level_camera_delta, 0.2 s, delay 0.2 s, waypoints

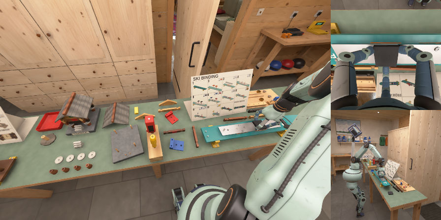R 572 595 363, 2 100 -1, -93 2 36, 59, tips 0 -38 147, 34 19 146, -30 17 147. Base. Head -9 52. Camera 678, 0 78 62, 100 0 0

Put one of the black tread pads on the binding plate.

R500500500499500501505t500496500i503502500m497502500 B500500500
